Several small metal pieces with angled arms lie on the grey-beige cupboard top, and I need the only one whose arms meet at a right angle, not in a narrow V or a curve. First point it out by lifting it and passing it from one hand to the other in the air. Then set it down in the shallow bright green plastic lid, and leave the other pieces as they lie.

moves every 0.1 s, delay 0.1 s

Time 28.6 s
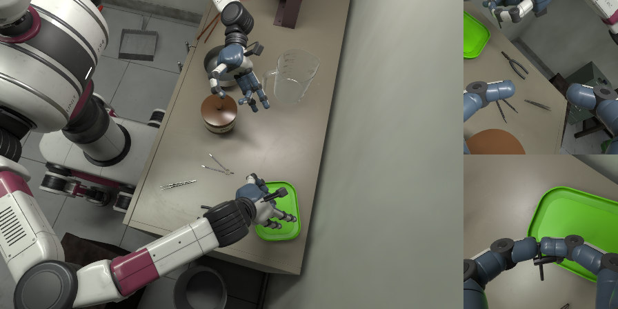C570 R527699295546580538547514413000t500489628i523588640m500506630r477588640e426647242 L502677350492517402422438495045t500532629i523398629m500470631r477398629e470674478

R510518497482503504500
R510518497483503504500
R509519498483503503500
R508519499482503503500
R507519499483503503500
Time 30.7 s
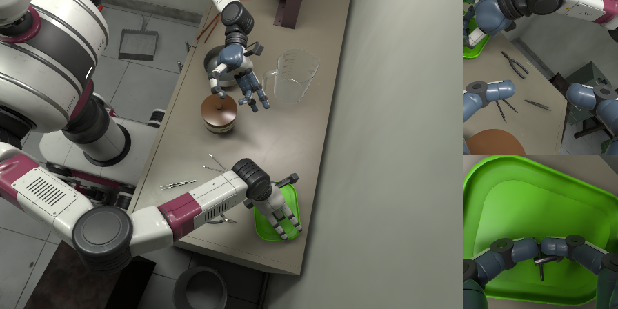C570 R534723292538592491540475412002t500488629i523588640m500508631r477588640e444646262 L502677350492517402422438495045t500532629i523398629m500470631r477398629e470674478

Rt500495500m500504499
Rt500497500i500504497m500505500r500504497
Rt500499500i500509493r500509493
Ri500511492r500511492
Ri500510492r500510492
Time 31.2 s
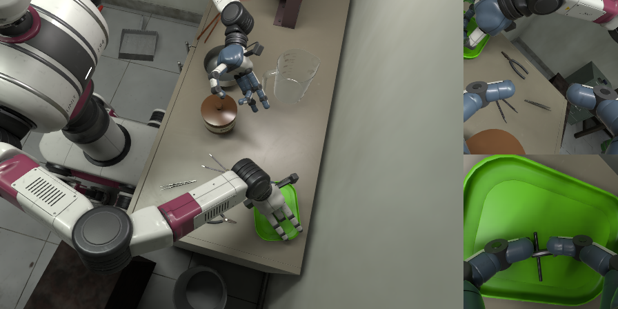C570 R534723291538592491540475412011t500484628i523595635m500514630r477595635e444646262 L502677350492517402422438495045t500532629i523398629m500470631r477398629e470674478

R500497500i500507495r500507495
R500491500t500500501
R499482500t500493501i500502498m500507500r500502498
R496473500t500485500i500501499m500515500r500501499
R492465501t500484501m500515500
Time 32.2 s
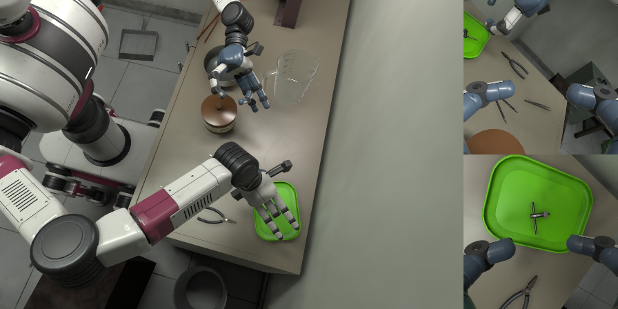C570 R523698293539592491540474412045t500468629i523603629m500530631r477603629e436631254 L502677351492517402422438495045t500532629i523398629m500470631r477398629e470674478

R481486502
R485491502
R490494501
hold
hold
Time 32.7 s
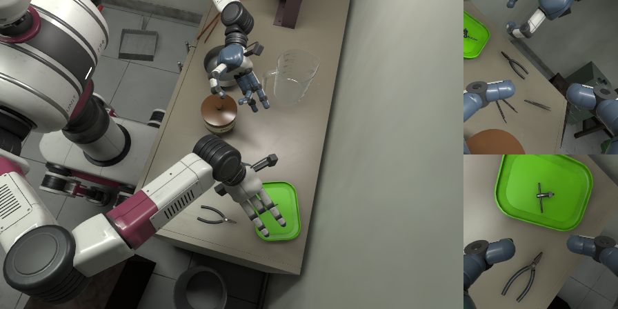C570 R517693293539592491540474412045t500468628i523603629m500531631r477603629e431628251 L502677350492517402422438495045t500532629i523398629m500470631r477398629e470674478

hold
hold
L500499500
hold
hold
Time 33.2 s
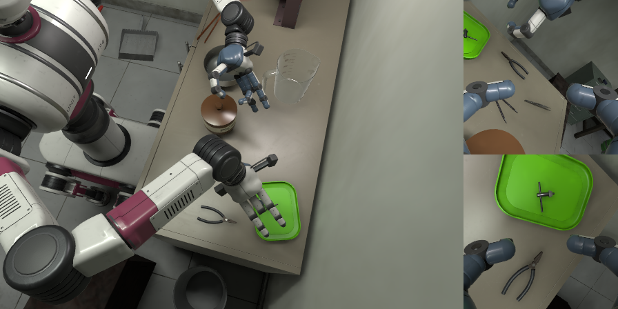C570 R517693293538592491540475412045t500468628i523603629m500531631r477603629e432628251 L502677350492517402422438495045t500532629i523398629m500470631r477398629e470674478

hold
hold
hold
hold
hold
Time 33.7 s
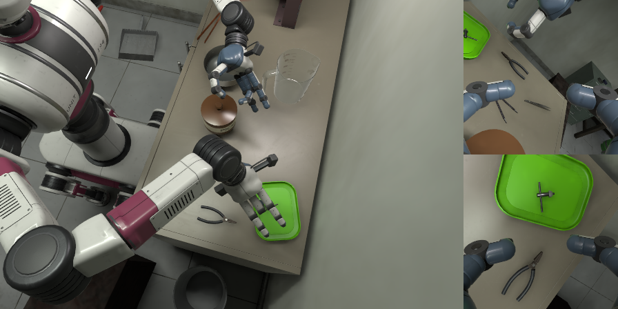C570 R517693293538592491540475412045t500468628i523603629m500531631r477603629e432628251 L502677350492517402422438495045t500532629i523398629m500470631r477398629e470674478

hold
hold
hold
hold
hold
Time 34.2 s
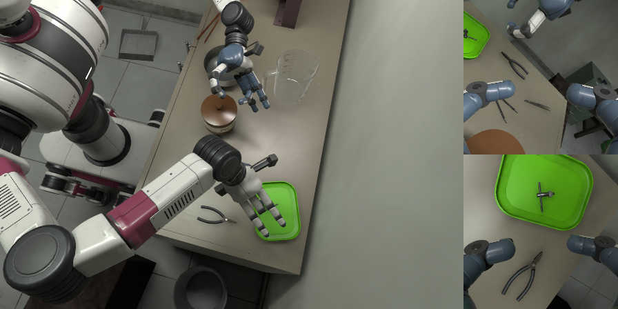C570 R517693293538592491540475412045t500468628i523603629m500531631r477603629e432628251 L502677350492517402422438495045t500532629i523398629m500470631r477398629e470674478

done
